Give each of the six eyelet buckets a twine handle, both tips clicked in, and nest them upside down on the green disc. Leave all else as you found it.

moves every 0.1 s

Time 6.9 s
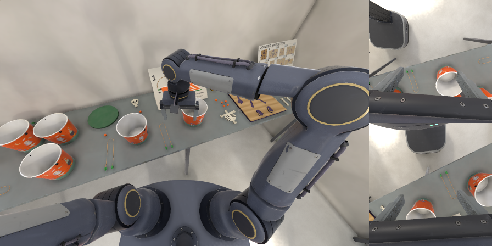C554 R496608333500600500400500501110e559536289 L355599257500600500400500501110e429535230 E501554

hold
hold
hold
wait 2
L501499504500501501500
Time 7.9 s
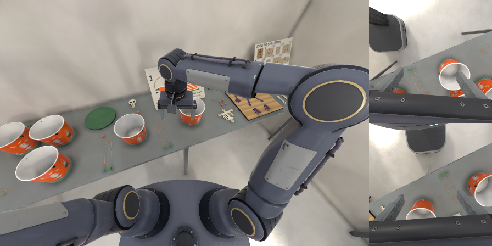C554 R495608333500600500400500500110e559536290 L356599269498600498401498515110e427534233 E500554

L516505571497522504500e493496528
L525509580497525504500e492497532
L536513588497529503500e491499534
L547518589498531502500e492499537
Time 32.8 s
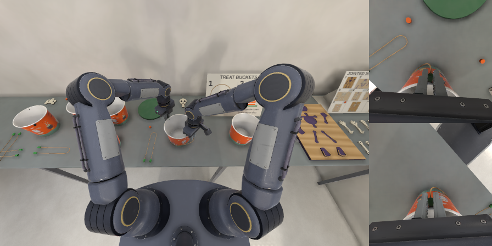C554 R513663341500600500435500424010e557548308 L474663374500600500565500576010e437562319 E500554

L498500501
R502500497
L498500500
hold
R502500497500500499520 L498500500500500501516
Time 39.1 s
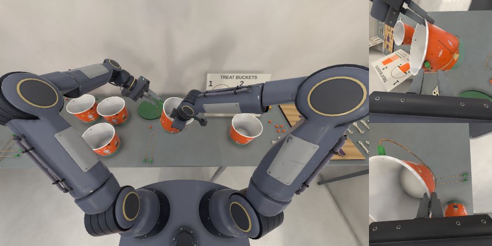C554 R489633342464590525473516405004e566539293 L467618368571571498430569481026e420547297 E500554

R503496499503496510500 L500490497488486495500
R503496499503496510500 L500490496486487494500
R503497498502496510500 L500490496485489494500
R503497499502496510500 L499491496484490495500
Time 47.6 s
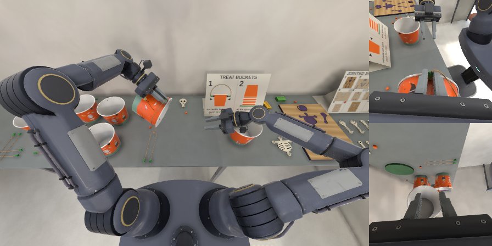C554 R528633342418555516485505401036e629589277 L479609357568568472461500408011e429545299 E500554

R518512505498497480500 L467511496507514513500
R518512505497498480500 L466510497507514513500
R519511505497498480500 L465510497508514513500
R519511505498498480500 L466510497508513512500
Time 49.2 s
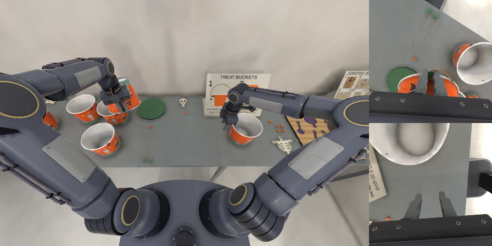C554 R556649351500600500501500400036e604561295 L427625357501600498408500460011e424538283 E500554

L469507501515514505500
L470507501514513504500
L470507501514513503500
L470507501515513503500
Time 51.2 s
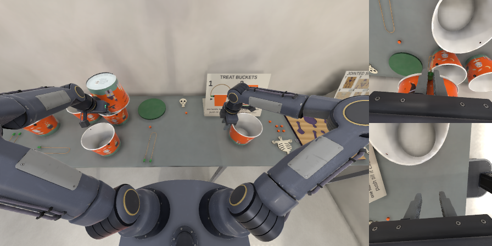C554 R556649351500600500501500400036e604561296 L401632358500591540400500499011e418537270 E500554

hold
hold
hold
hold
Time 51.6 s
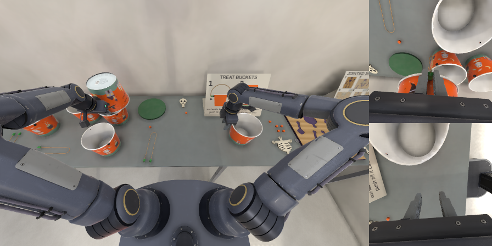C554 R556649351500600500501500400036e604561296 L401632358500591540400500499011e418537270 E500554

hold
hold
L513507515
L525515532
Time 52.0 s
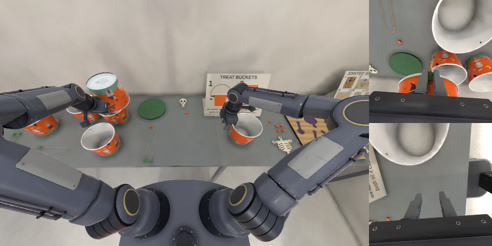C554 R556649351500600500501500400036e604561296 L403633361500591540400500499011e417537272 E500554

L532520541
R500500499 L532520540500500499500
L532519539
L531520539
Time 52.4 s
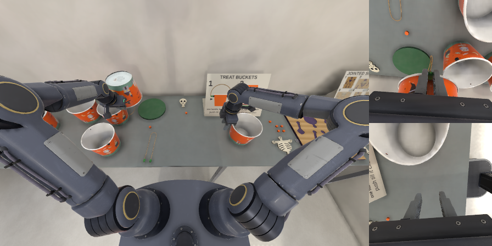C554 R556649351500600500501500400036e604561295 L414640375500592539400501499011e420543289 E500554

L529523536
L524528531
L520536527
L516542522
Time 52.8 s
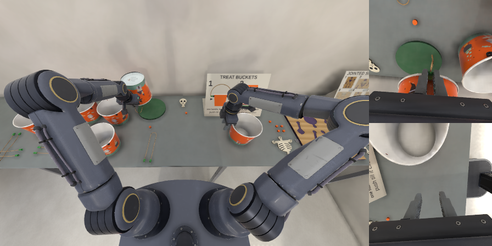C554 R556649351500600500501500400036e604561295 L426654391500592539400501499011e425552305 E500554

L513546517
L511549513
L513547509
L517542505
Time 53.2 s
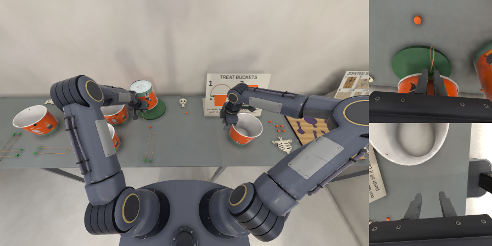C554 R556649351500600500501500400036e604561295 L431673397500592540400501499011e429564318 E500554

L519537502
L517531500
L511523499
L504516498
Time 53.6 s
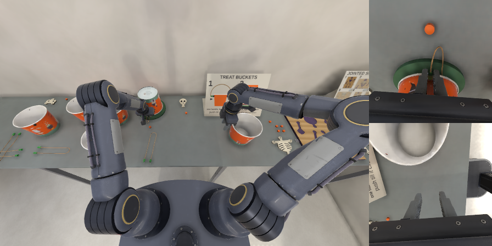C554 R556649351500600500501500400036e604561295 L438687398500592540400501499011e435572325 E500554

L500507498
L499501499500500499500
hold
L500500499
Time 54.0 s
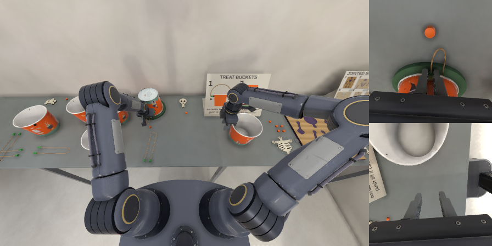C554 R556649351500600500501500400036e604561295 L438689398501592540400501499011e434573326 E500554

R497500498500499500489 L500500499500500500515
R481506493500493500500
R464512487500485500500
R454515484500481500500
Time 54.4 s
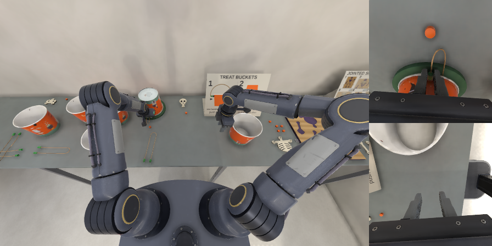C554 R549652348500600500511500401033e602562299 L438689398501592540400501499020e435573326 E500554

R453514483500481500500e485513528 L499497497
R453514483500481500500 L500488487
R453515483500481501500 L500479477500501500500
R452516482500481501500 L498476473500503501500
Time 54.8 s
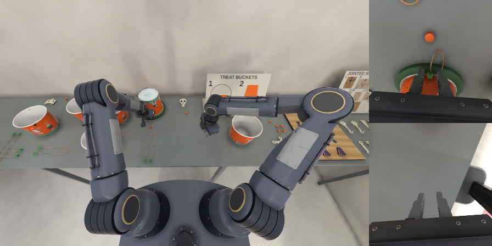C554 R532657342500600500534500406025e594567310 L438686395501592540400501499026e434568322 E500554

R453515482500481500500 L496480476499507502500
R454514483500481500500e468517529 L494485482498512504500
R454515484500481500500e466519528 L493489486498516506500
R454515484500482501500e463518525 L492491488497518507500
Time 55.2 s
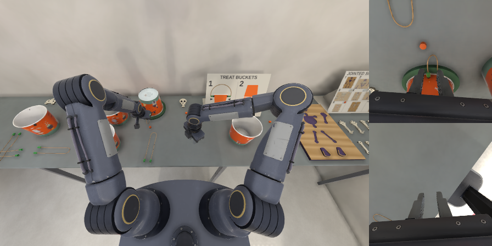C554 R511665335500600500561499421025e581574322 L436679386502592538401496515026e430561316 E500554

R453515483500481501500e459517522 L491492489497519507500
R454514483501481500500e457517519 L491492489497519507500
R454515483501481500500e455519517 L491492489497519507500
R453515483500481501500 L491491489498520507500
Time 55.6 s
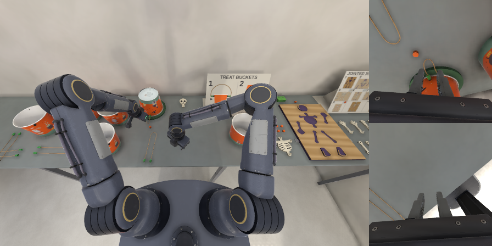C554 R494670329501600500578500437025e563581331 L433676382502594534408489538026e424559312 E500554

R454516483500481501500 L491491489498519507500
R455515483500482500500 L491491489497519507500
R455515484500481500500e454521504 L491491489497519507500
R455515484500481501500e455522501 L491492489498518507500
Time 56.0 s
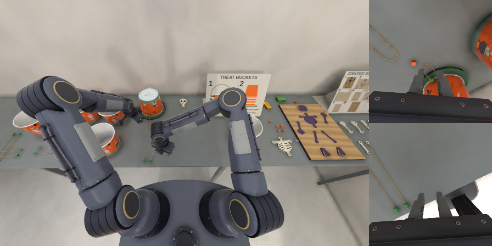C554 R472678322501600500593499464025e543589334 L428672377502596530426481565026e419558308 E500554

R454515483500481501500e454520497 L492492489498518507500
R454514483501481501500e453519493 L492491489497519506500
R457514484501482501500e457518491 L492492490497519505500
R474508490500489501500e475512494 L495494494499512503500
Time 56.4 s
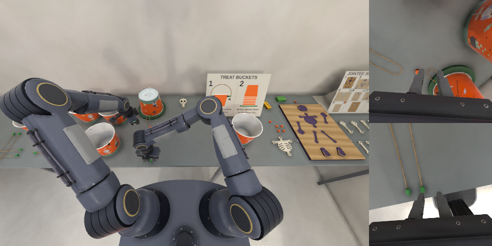C554 R454684315500600500599500490025e524596331 L425669373501597526448479582026e414556304 E500554

R490503495e491506498
hold
L502499499
hold
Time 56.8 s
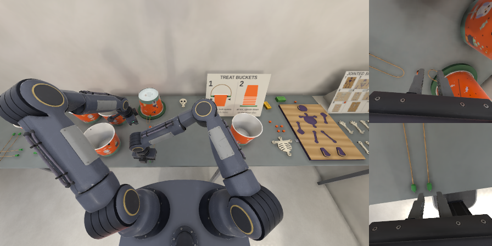C554 R451685314500600500600500493025e522598331 L424669373501597526451478585026e414556303 E500554

hold
R499509506 L497496495499508501500
R498519512 L494493491498516503500
R499523512 L491491489497520504500
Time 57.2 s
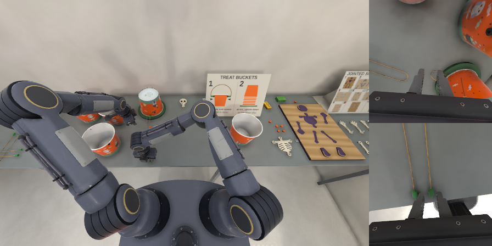C554 R450690318500600499600500493025e521600331 L423667371502597524465479591026e411556301 E500554

R500518507501500500475 L492491489497520505500
R501510503 L492491489497519505500
L492491488497519504500
L491491489497520504500
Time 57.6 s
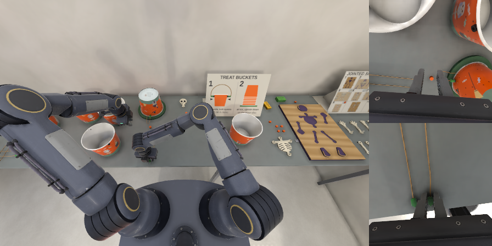C554 R450694319500600500600500493012e521603331 L419664367502598519489481598026e408555297 E500554

L492492490498519504500
L495494493499512503500
L499497496
hold
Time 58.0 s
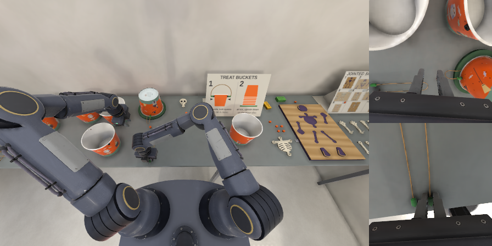C554 R450694319500600500600500493010e521603331 L417662364501599517507483598026e406554294 E500554

hold
hold
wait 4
R508482500500503500500 L506503491499508501500
R515466502500506500500e519480504 L510507482499516501500
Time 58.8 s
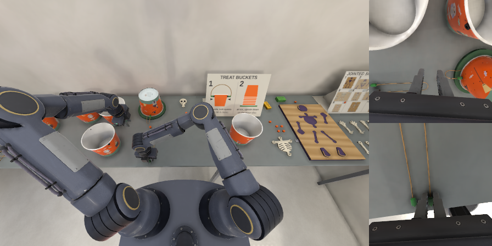C554 R451692319500600500600500492010e522601331 L418663363502599516511484598026e406554294 E500554

R523464504500511500500e526478505 L512509477499520502500
R528473504500516500500e530480505 L512509477499520502500
R532478505500519500500e530479503 L512509477498520502500
R532478505499519500500e531480502 L512509477498520502500
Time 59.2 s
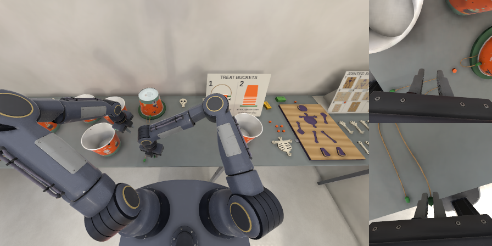C554 R460681321499600501597501476010e533592333 L421666355503599514535485593026e405554292 E500554

R532477505499519499500e531481500 L511509477498520502500
R531478504500519499500e529481498 L511509478499520502500
R531478504500519500500e531481496 L511509477499519502500
R531478505500519500500e532481495 L511509477498520502500
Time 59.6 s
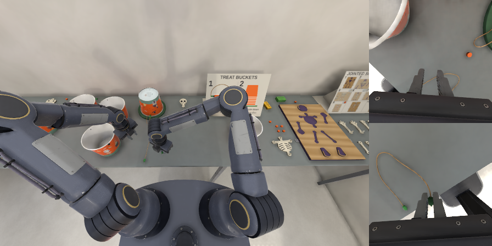C554 R474670323500600500585500447010e547583332 L426671345504599511563489577026e404554290 E500554

R531479505500519500500 L511509478498520502500
R531478505500519500500 L511509477498520501500
R531478505500519500500 L511509476499519502500
R532478505500519499500 L511509476499520502500
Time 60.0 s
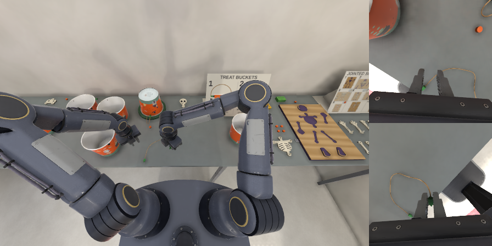C554 R486662326499600501567501426010e560575329 L430675336504600507582493556026e403554291 E500554

R532478504499519499500 L512509477498520502500
R529479504499518500500e530485485 L511510477498520502500
R519487502500511500500e519492491 L511510478499520502500
L511509477499520502500
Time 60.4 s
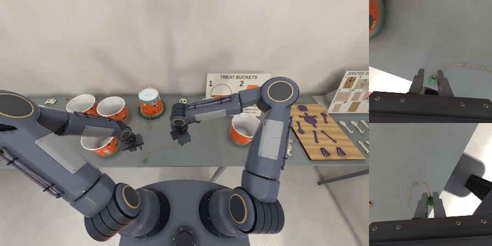C554 R497654328500600500548500412010e571569323 L434679327503600504595496531026e404555293 E500554

R501499499 L511509477498520502500
R500500499500500500500 L511509478498520502500
L511510477498520502500
L510509478499518501500
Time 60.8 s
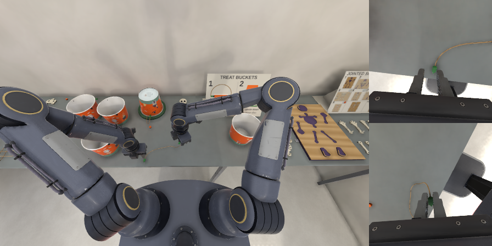C554 R497654328500600500548500412010e571569323 L439683318501600501600499503026e406556297 E500554

L506505486499512501500
hold
L501500499
hold
